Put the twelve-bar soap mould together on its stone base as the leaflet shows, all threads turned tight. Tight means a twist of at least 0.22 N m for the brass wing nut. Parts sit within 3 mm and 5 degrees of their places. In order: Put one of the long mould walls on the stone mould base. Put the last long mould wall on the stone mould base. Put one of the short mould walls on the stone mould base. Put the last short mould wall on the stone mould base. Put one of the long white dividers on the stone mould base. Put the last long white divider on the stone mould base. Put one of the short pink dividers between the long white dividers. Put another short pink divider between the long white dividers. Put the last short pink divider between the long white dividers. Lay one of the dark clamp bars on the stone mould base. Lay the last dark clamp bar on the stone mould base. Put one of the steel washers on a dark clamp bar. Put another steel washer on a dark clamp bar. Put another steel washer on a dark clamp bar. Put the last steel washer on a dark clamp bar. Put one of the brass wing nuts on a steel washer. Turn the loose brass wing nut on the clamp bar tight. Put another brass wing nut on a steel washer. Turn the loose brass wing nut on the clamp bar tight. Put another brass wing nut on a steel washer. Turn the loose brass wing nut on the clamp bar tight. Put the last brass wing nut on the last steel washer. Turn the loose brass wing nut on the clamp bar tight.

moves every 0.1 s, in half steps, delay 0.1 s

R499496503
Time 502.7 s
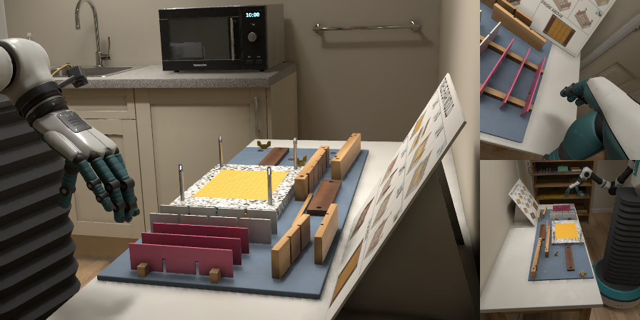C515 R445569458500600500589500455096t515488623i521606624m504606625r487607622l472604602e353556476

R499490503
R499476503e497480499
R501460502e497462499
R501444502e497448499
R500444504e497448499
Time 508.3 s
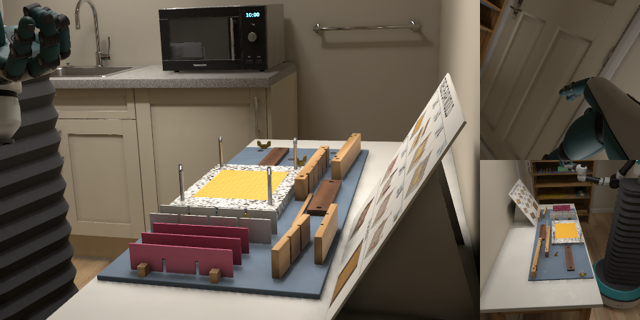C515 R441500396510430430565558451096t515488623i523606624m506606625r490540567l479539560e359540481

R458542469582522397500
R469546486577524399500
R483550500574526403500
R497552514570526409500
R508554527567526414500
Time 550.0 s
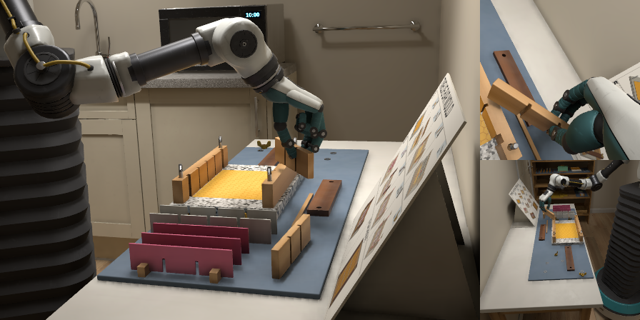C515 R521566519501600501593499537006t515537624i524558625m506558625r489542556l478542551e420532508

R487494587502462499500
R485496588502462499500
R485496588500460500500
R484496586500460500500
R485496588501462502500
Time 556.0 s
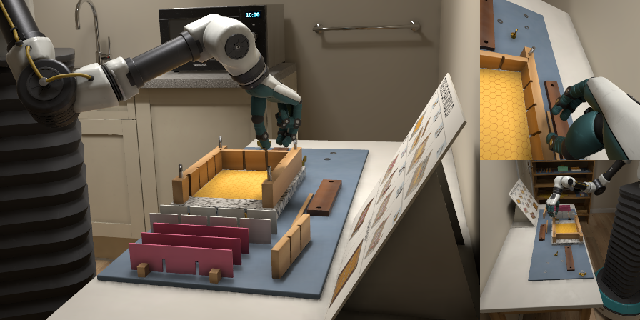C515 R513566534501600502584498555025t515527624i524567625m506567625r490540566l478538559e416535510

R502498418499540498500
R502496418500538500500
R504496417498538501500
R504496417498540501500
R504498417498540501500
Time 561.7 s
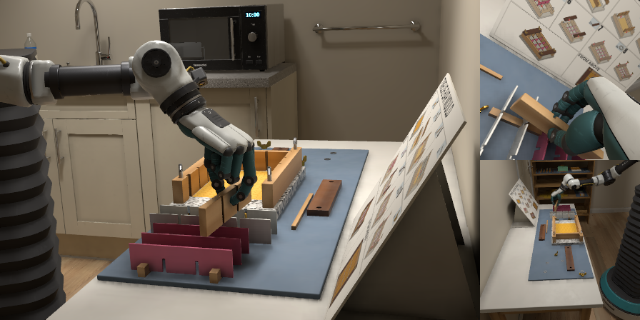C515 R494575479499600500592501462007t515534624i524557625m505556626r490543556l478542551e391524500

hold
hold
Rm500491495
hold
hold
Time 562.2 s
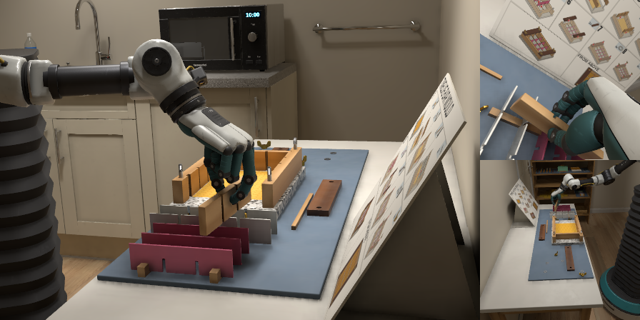C515 R492574480500600500593500462007t515534625i524557625m506555625r490543556l478542551e389524499

hold
R499466503
R496434506500498500500
R497408514500488500500
R495410526500478500500
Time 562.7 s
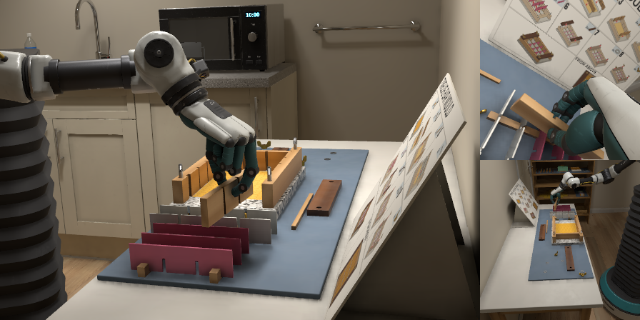C515 R493567480500600500593500463007t515534625i524556625m506555625r490543556l478542551e389519494

R496436534498468501500
R496468538498464501500
R496488540500462500500
R497494542500460500500
R497496542500460500500
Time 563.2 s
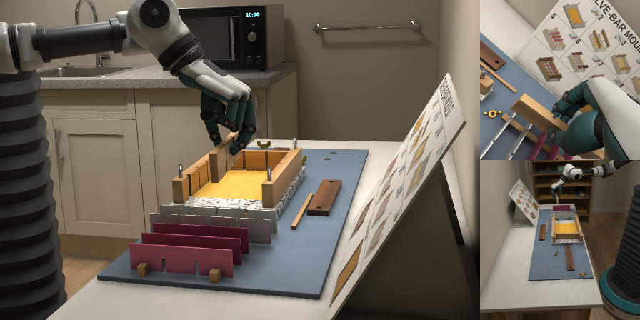C515 R492556487500600499599500487007t515534625i524556625m506555625r490543556l478542551e387512489

R495496543499462498500
R495496543499462498500
R494496541500460500500
R496496540500460500500
R496496540500462500500
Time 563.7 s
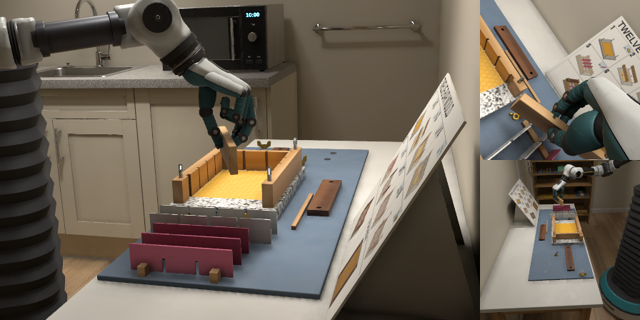C515 R491556497501600498598500522007t515534625i524556625m506555625r490543556l478542551e387511488

R495498543500462500500
R497496542500462500500
R495496543500460500500
R497494542499460498500
R495496543501460497500
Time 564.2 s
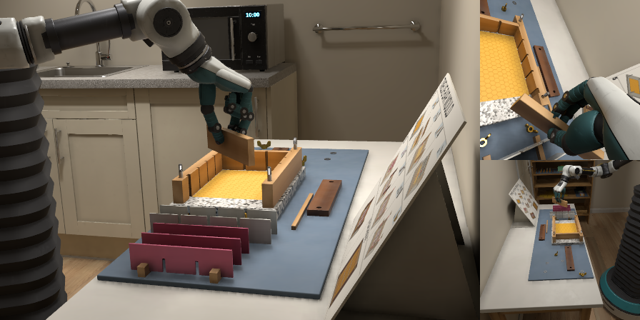C515 R491556507502600498585500553007t515534625i524556625m506555625r490543556l478542551e391513491

R494496541500462500500
R494496541500462500500
R496496540499462498500
R496498540500460500500
R494496541500460500500
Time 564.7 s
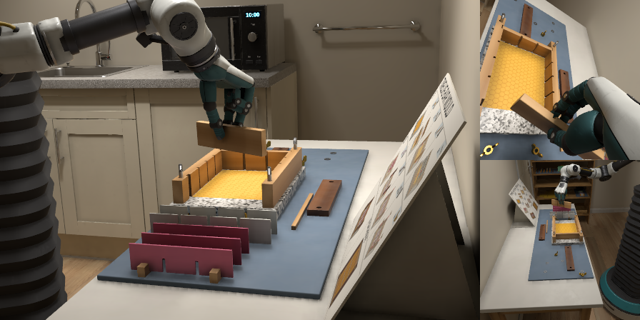C515 R490556518504600499560499580007t515534625i524556625m506555625r490543556l478542551e398518498

R495496543500460500500
R494498541499462498500
R496506538499464498500
R496516534500468500500
R497534525500476500500
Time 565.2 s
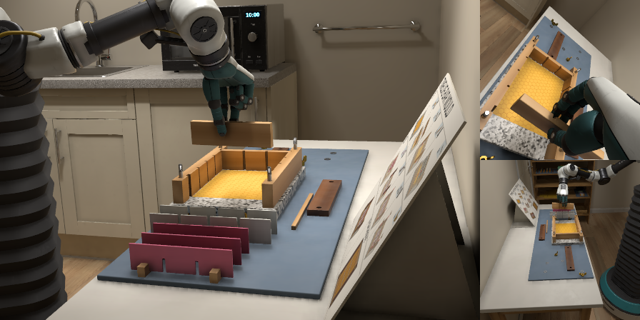C515 R490557528504600500531499595007t515534625i524556625m506555625r490543556l478542551e405521508

R496550517500486500500
R497556508500494500500
R497550503
R496528501
R496508501
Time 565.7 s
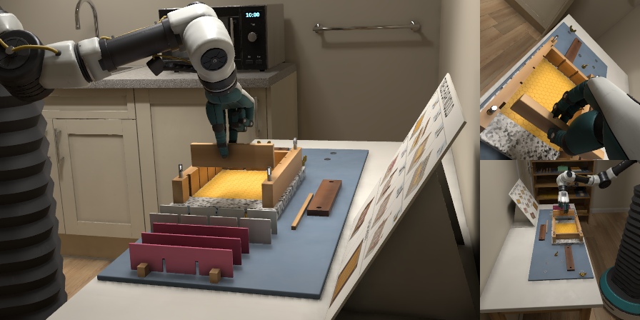C515 R489569531504600501522498598007t515534625i524556625m506555625r490543556l478542551e407524514

hold
hold
R494498502
R491500504498500501500
R489500504496500501500
R489498504496502501500
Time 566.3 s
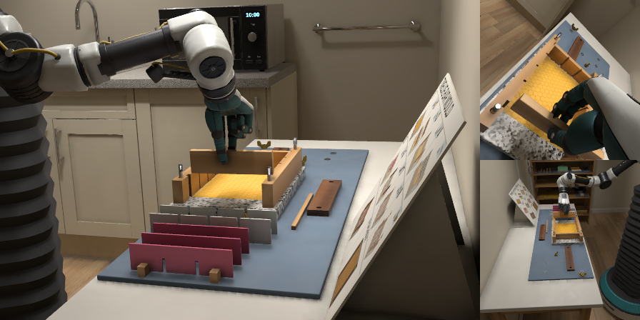C515 R488571531504600500522499598007t515534625i524556625m506555625r490543556l478542551e406525514

R491498504
R493498503498500501500
R494500502
R496502501
R498504501
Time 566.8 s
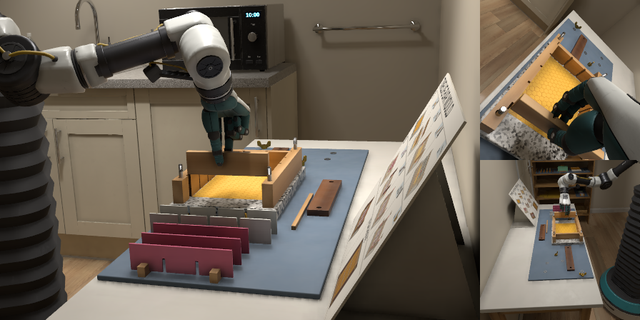C515 R487572531503600498522501598007t515534625i524556625m506555625r490543556l478542551e404526514

R498504501
R499508503
R497512503
hold
hold
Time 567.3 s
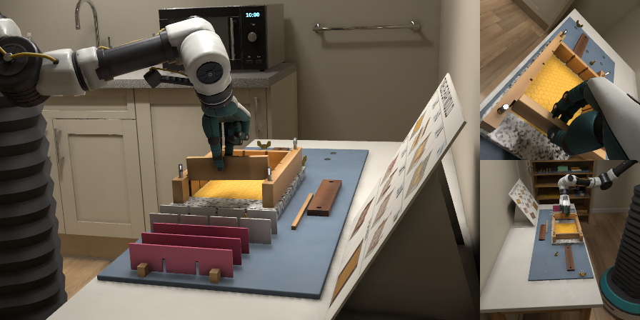C515 R487574531503600498522501598007t516534625i524556625m506555625r490543556l478542551e404527515

hold
R498490501
R498482501
R499476503i499495498m500491495
R501476502
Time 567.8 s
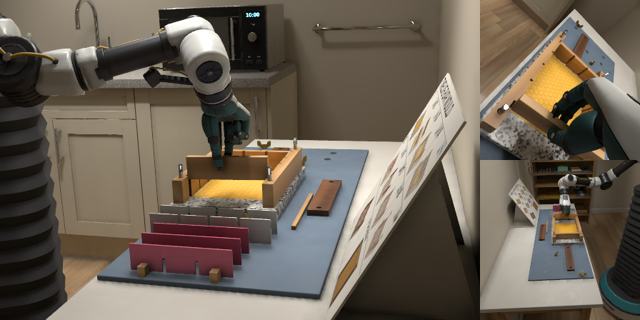C515 R487572531503600498522501598007t516534625i524556625m506555625r490543556l478542551e404526514

R506480500
R512486498
R510492498
hold
hold
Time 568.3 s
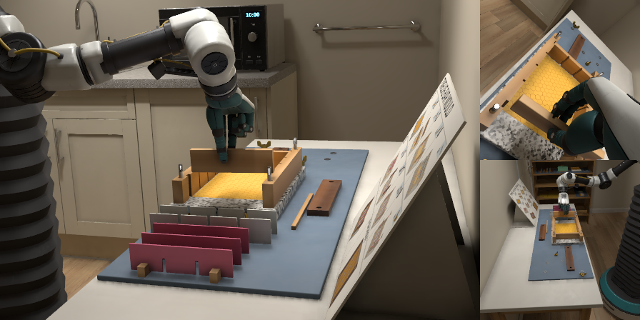C515 R489570531503600498522501598007t516534625i524556625m507555625r490543556l478542551e407525515

hold
R493498505499500503500
R491500504
R489500504499502503500
R489500504499502503500
hold
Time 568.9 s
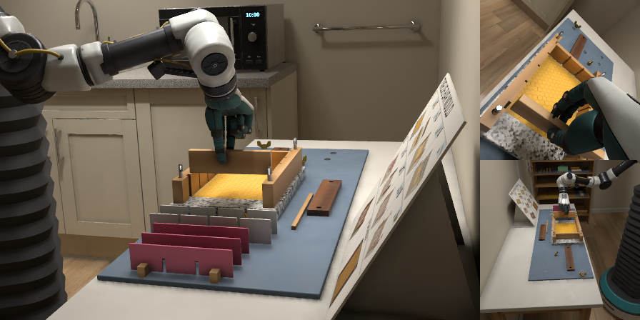C515 R488571531501600498523502597007t516534625i524556625m507555625r490543556l478542551e406526515

R495498504498500501500
R496500501
R496502501t501515495i499496499
R498502501
R499504503
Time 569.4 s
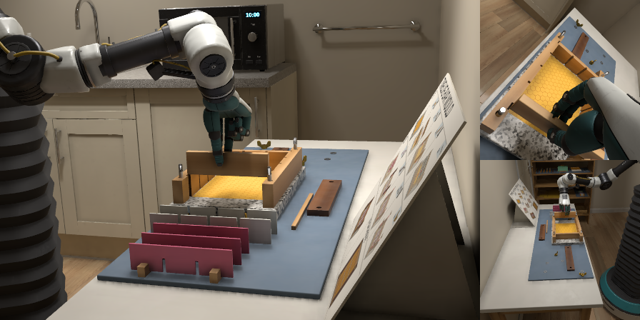C515 R487572531500600497523503597007t516534625i524556625m507555625r490543556l478542551e406526515

R499508503
R496510501
R496506501
hold
hold
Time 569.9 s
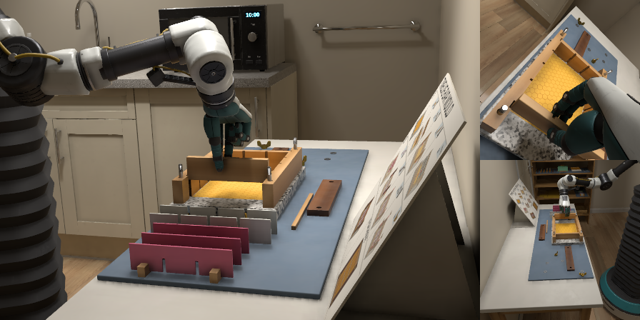C515 R487574531500600497523503597007t516534625i524557625m507555625r490543556l478542551e406527516

hold
R498518501
R497538499502500499500
R497544499
R498534501t500511497i499497499m498493497
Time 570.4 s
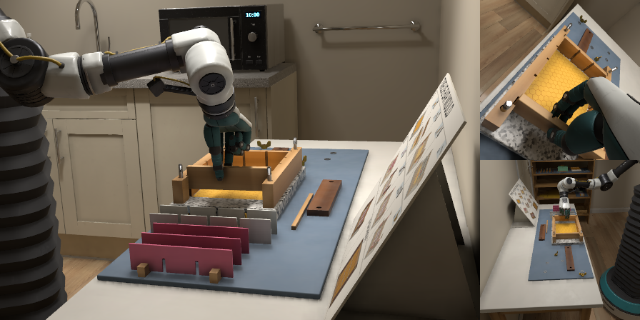C515 R487581531500600498523502597007t516534625i524557625m507555625r490543556l478542551e406528518

R498518501t500504499i500499500m499497499
R496506501t500499500i500501500m501501500
R496500501t500497500i500503500m501503500
Rt500495500i500505500m501505500
Rt500495500i500506500m500508500r500500503l501498503
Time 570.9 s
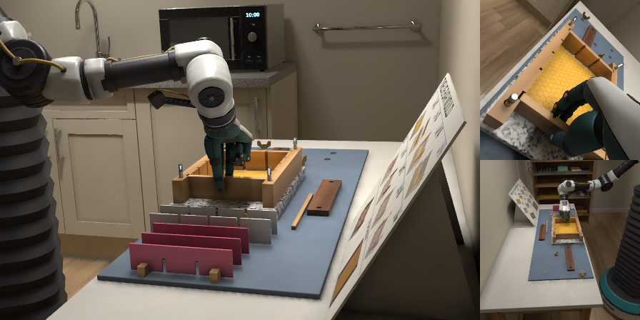C515 R487584531500600498523502597014t516530625i524560625m508559625r490543556l478542551e406528519

Rt499499500m499506500r500499504l500499503
Rm499503500r500498507l501498506
R497478499r500499504l500499503
R496450495r500500503l501498503
R492426475t500501500i500499500m500499500r500500502l501499503
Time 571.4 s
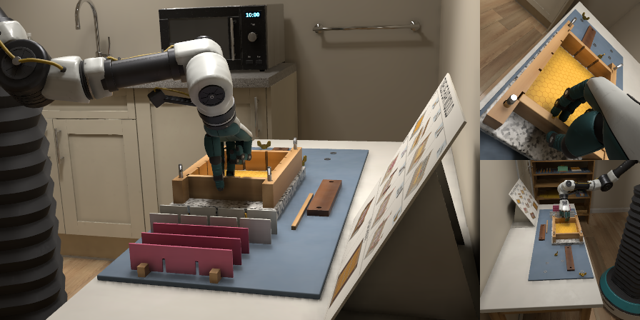C515 R487582531500600498523502597020t515529625i524564625m507564625r490541563l478540556e406528519

R486420447502502499500
R480436420503504501500r500500502
R474462401503504501500
R475492398503504501500r500499501
R476518406502504499500
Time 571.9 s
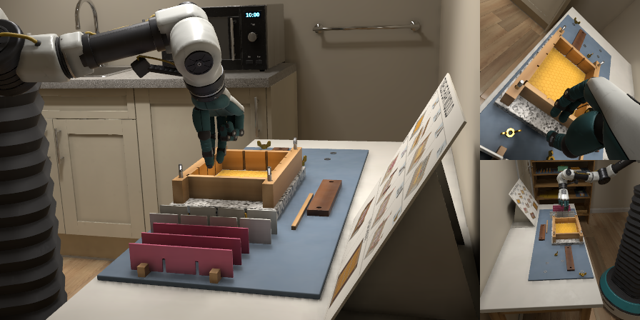C515 R483568511500600499525501597018t515530625i524563625m507563625r490541566l479539559e402518501

R483536434502504499500
R490550468
R497544493
hold
R497502503
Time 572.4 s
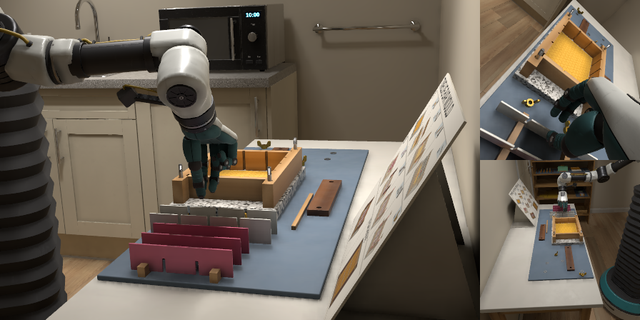C515 R481578502500600500527500596018t515530625i524563625m507563625r490540566l479539559e402517502

hold
hold
hold
hold
R497516503t500504499i499498500m499499500
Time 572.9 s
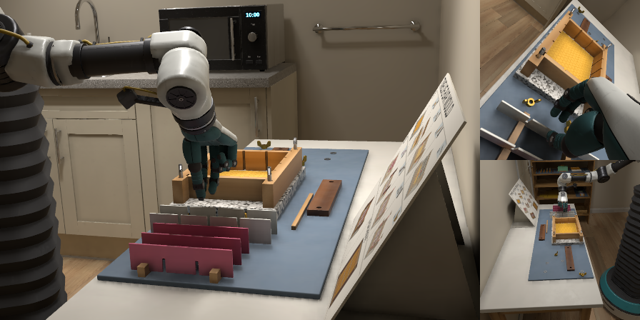C515 R480578502500600500527500596018t515530625i524563625m507563625r490540566l479539559e402517501

R496536501t500509498i499496499m499497499r500501499l500501499
R497544503t500503499i500499499m500499499r499500500l500500501
R499536503t500506498i500497499m500497499r500500499l500500499
R499522503t500501501i500497501m500497501r500500501l500500501
Ri500498501
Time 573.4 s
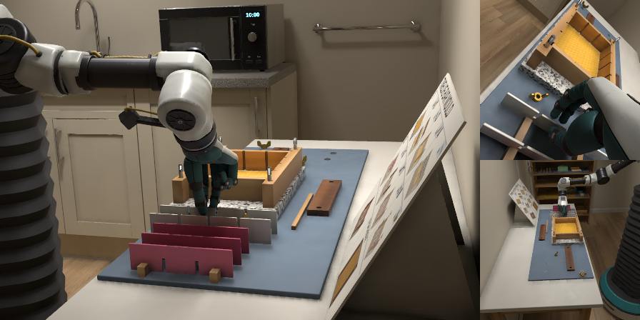C515 R480587502500600500527500596007t515537623i523559625m506560625r490540565l479539559e405519506

R496498501t500500502i500497501m500496501
Rt500503500i500495500m500495500
Rt500505500i500494500m500495500
Rt500506500i500494500m500495500
Rt500504499i500498499m500499499
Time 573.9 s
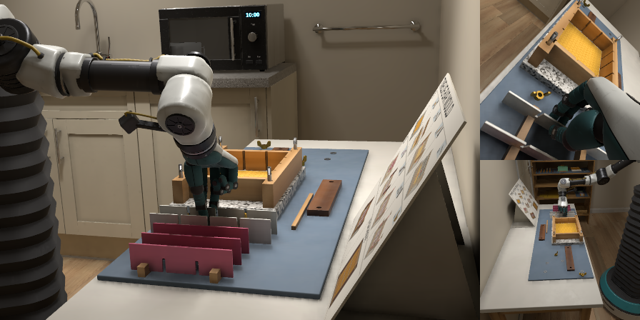C515 R480588502500600500527500596000t515539625i524554627m506554626r490540566l479539560e405519506

R498484501t501509496i499496497m500497497r500500497l500500498
R498464501t501514494i498493496m500494496l501500497
R499436503r500500497
R496414501t501514495i498492497m499493497r500500497l501501497
R495408504r500500497
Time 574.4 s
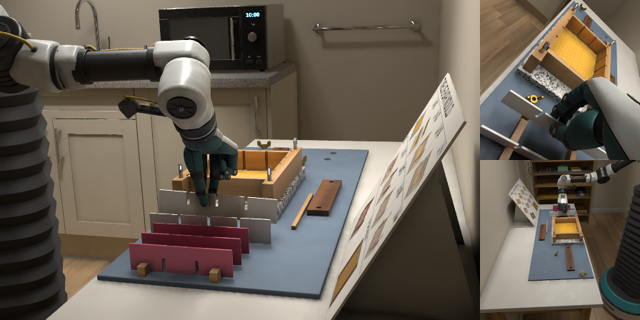C515 R481577502500600500527500596000t515540624i524554626m507554625r490540562l479539556e402517501

R494418502t502514495r500500497l500500498
R497444503r500500497l500500498
R499472503
Rr500501497l500501498
hold
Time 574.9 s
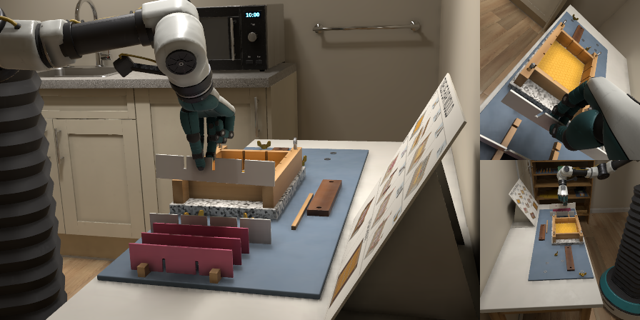C515 R480566502500600500527500596000t515540624i524553626m506554625r490540558l479540553e399513496

hold
R502478512500508500500r499501499l500501499
R507462523500518500500
R512466536499528498500
R514484546499536498500r500502499
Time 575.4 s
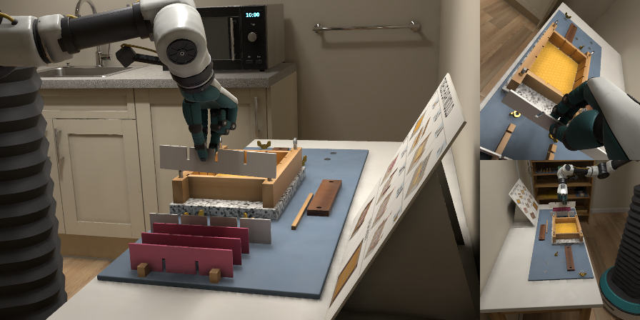C515 R482561506500600500537500593000t515540624i524553626m506554625r490542557l478542551e397512493

R518494551502540499500
R520496552502540499500
R521498554501540497500
R519498555499540498500
R518496553499540498500
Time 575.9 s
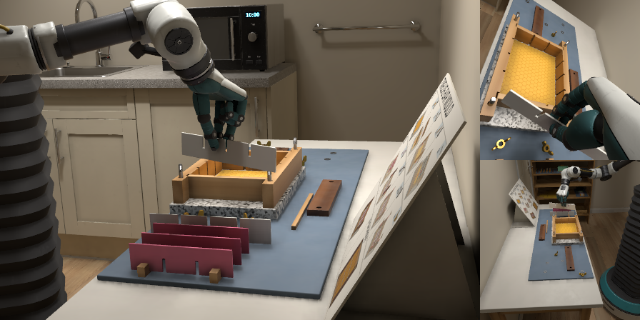C515 R487561518501600500566499575000t515540624i524553626m506554625r490543556l478542551e393518496

R518496551499540498500
R518498553499540498500
R518498553499540498500
R520496552499540498500
R520496552499540498500
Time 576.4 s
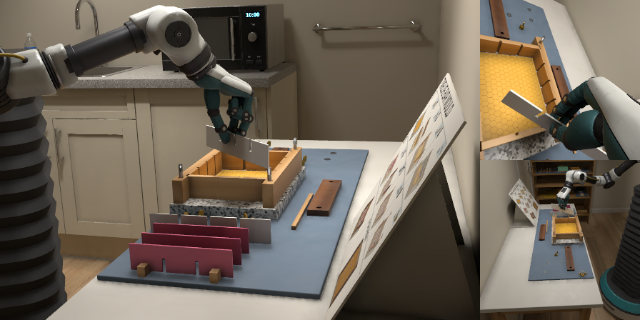C515 R492561531502600499588499548000t515540624i524553626m506554625r490543556l478542551e394531510

R520496552499540498500
R520496552499540498500
R520496550497540499500
R518498551497540499500
R518498551497540499500
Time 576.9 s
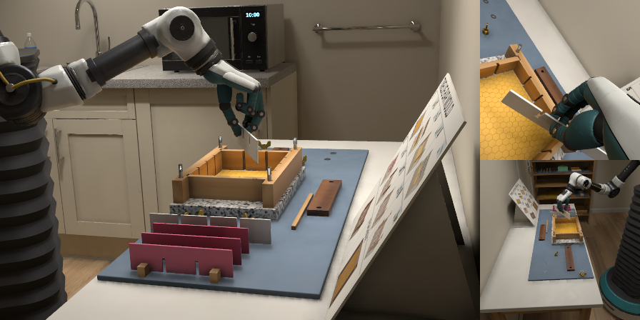C515 R498561543502600498599498515000t515540624i524553626m506554625r490543556l478542551e398540534

R520496550497540499500
R520496550497540499500
R518498551497538499500
R516510547497536499500
R513524540497530499500
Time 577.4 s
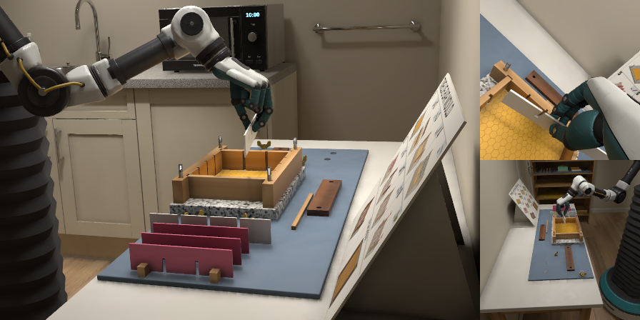C515 R503562555502600496598497481000t515540624i524553626m506554625r490543556l478542551e403540557

R508538525499518498500
R500542511i498491497m500494498
R498528501500502500500
R496512500
hold
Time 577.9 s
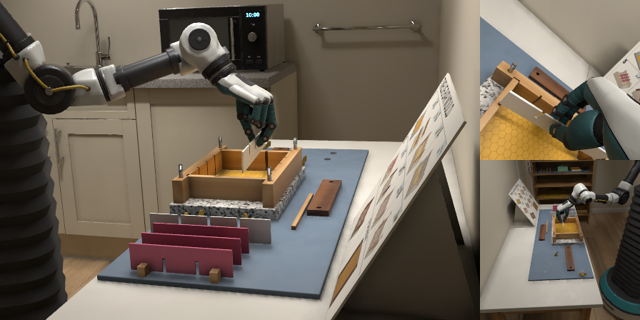C515 R504570558502600496596497473000t515540624i524553626m507554626r490543556l478542551e402540561

hold
R499496503
R499498503497500499500
R497500503496504495500
R496500501495506493500
R494500502496506495500
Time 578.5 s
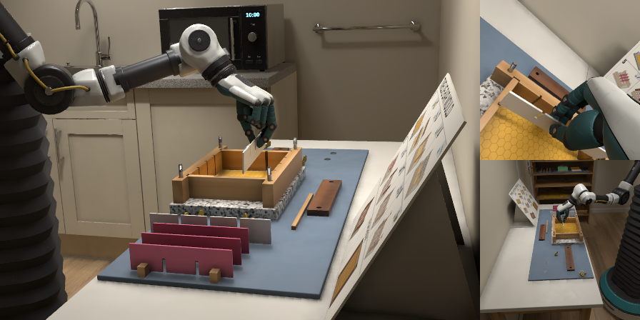C515 R504570559504600494596495471000t515540624i524553626m507554626r490543556l478542551e401540562

R496500501
R498502501497502499500
R498504501
R499504503
R496506501
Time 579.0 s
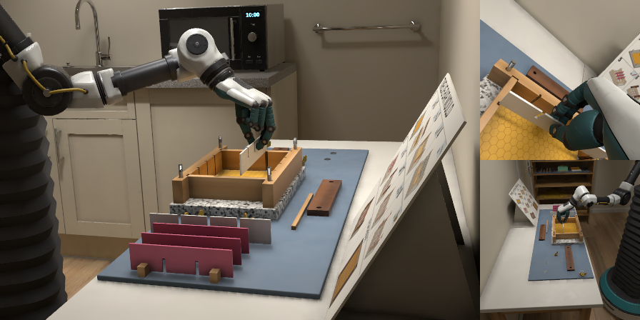C515 R504572558505600492595493469000t515540624i524553626m507554626r490543556l478542551e400541563

R496510501
R498510501
R498504501t503514495i498492496m499493496
hold
hold
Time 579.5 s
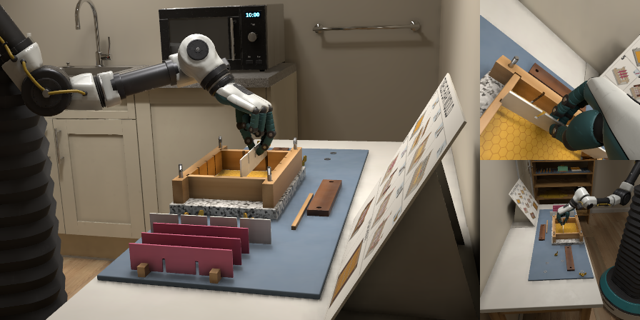C515 R504574558505600492595493469000t515540624i524553625m506554625r490543556l478542551e400541563

hold
R498518501
R499538503
R499544503
R499532503t502511496i498494498m500495498
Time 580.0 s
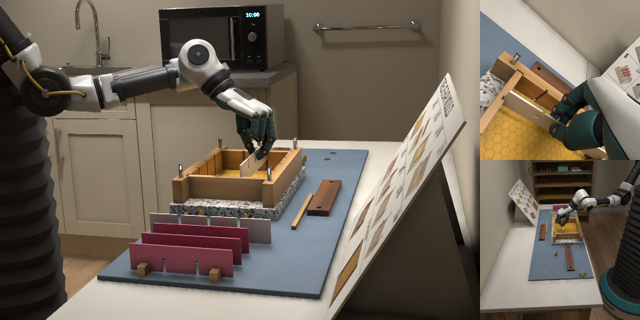C515 R504579559505600492595493469000t515540624i524553625m506554625r490543556l478542551e399541563

R496518501t501504499i499498499m500498499
R496506501t500499500i500501500m500501500
Rt500497500i500503500m500503500
R498498501t500495500i500505500m500505500
Rt500494500i500506500m500506500r500498503l500499501
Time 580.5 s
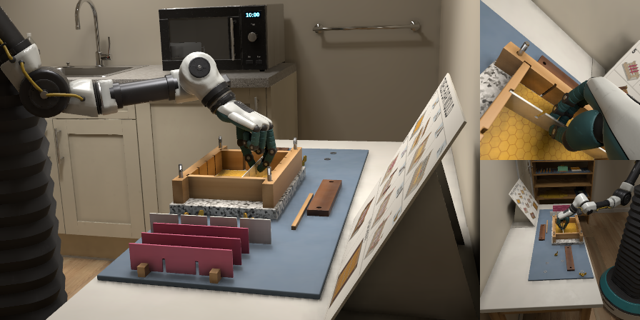C515 R504583559505600492595493469003t515538624i524555625m506556625r490543556l478542551e399541563

Rt500496500m500504500r500496505l501498505
Ri500502500m500501500r500499505l500499504
Rr500500503l500499502
Rr500500502l500500502
Rr500500502
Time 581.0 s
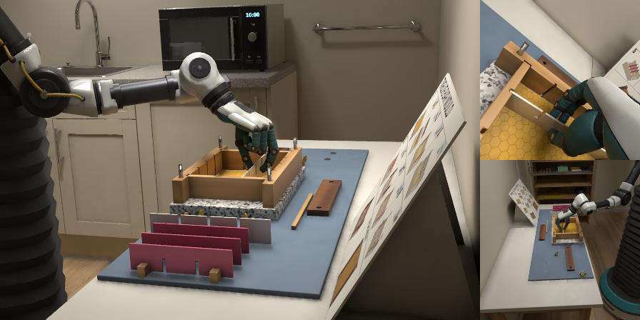C515 R504583559505600492595493469012t515533624i524560625m506560625r490541562l478540556e399541563

Rr500500502
R498492501t500497500i500503500m500503500r500500502l500500502
R497466497500496500500r500500502
R494440490500492500500r500500502
R487442471500480500500l501500501
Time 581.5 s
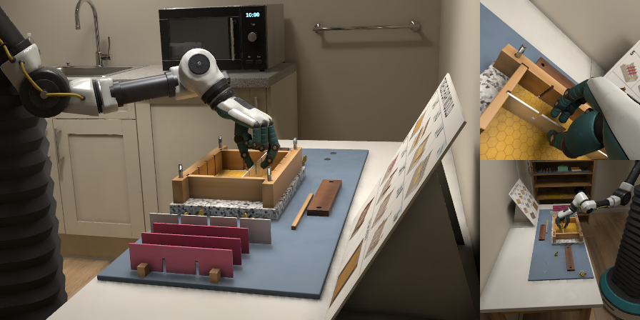C515 R504578558505600492596493472018t515530624i524563625m506563625r490541565l478540558e399541562

R477464453501468502500
R473482442501460502500
R475490441503460501500
R476496443503460501500
R476496443503460501500
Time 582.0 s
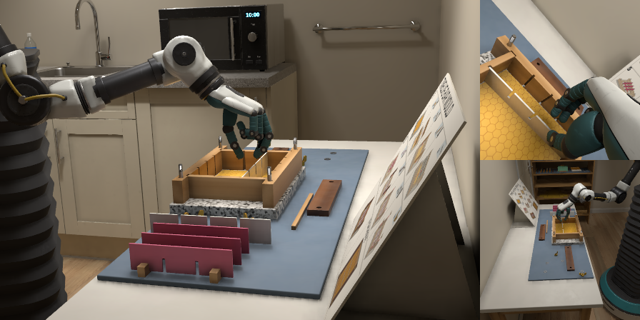C515 R499573546506600495600494499018t515530624i524563625m506563625r490541566l479540559e395543546

R474496444501458502500
R474494444501458502500
R476496443501460504500
R476496443503460503500
R476496443503460503500
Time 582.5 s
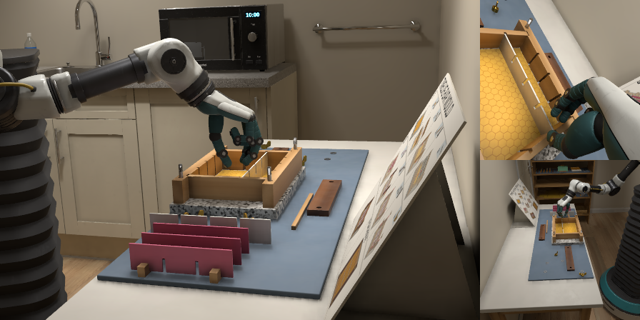C515 R493573530506600498593496537018t515530624i524563625m506563625r490541566l479540559e389536515

R476498443501460502500
R476498443501460502500
R476498445501460504500
R478496444501460504500
R478494444501460502500
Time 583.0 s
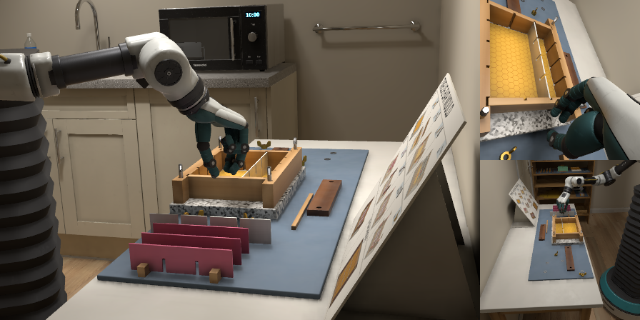C515 R487573515504600500575498567018t515530624i524563625m506563625r490541566l479540559e389523498

R476494443501460502500
R476496443499460503500
R476496445499460503500
R476496445499460503500
R476496443499460503500
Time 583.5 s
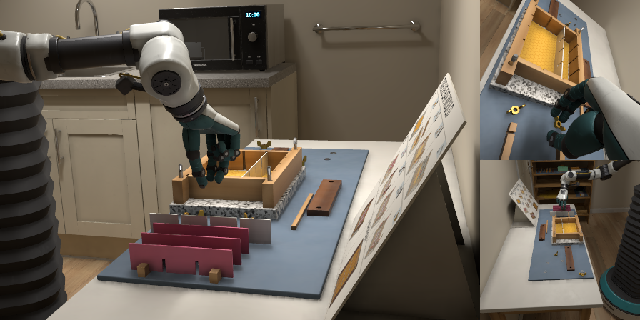C515 R481573500502600500548499588018t515530624i524563625m506563625r490541566l479540559e394515494

R477500447499462503500
R481516462499470503500
R487530477499480503500
R493524492
R496508500
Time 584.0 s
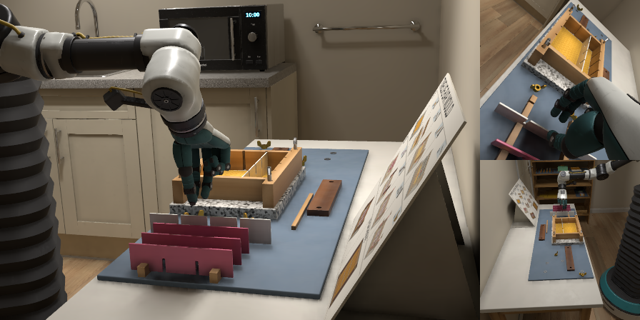C515 R478578491500600501527499596018t515530624i524563625m506563625r490541566l479540559e403513499

hold
R496496501499500498500
hold
hold
R497516503t500503500i500499500m500498500
